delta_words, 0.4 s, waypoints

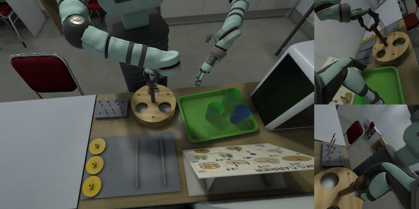R -48 533 450, -1 100 0, -62 0 78, 34, tips 12 16 104, 21 63 105, 5 62 105. L 194 553 489, 0 100 0, 65 0 76, 81, tips 13 10 103, 18 -89 104, 3 -89 105. Base. Camera 756, -4 85 53, 100 4 0

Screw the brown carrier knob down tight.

R left 1 up 1 cw 51 close 15t503520495i498489498m500490497 L right 0 tipaway 0t500500500i500500500 B500500500
